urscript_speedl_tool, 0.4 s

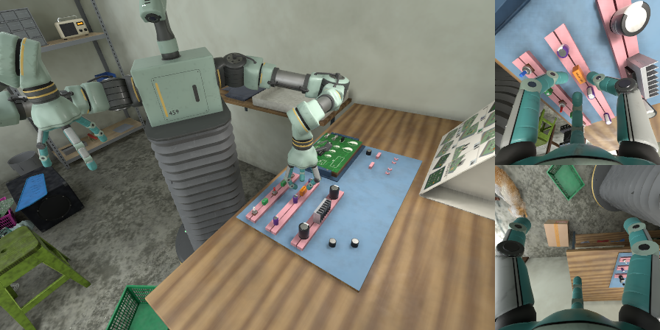R -469 306 531, 0 100 0, 96 0 28, 142, tips 0 -82 147, 71 41 147, -71 41 147. L 117 557 625, 0 100 0, 76 0 -65, 34, tips 0 25 147, 21 -13 147, -22 -13 146. Base. Camera 624, -7 59 80, 99 12 0

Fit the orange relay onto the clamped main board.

speedl(in_tool([0.000, 0.000, 0.000, 0.00, 0.00, 0.00]), a=5) # right
rq_move(0) # right
set_thumb([0.000, 0.000, 0.000]) # right
set_index([0.000, 0.000, 0.000]) # right
set_middle([0.000, 0.000, 0.000]) # right
speedl(in_tool([-0.001, 0.000, 0.052, 0.00, 0.00, 0.00]), a=5) # left
rq_move(194) # left
set_thumb([0.000, 0.000, 0.000]) # left
set_index([0.000, 0.000, 0.000]) # left
set_middle([0.000, 0.000, 0.000]) # left
set_base([0.000, 0.000, 0.000])
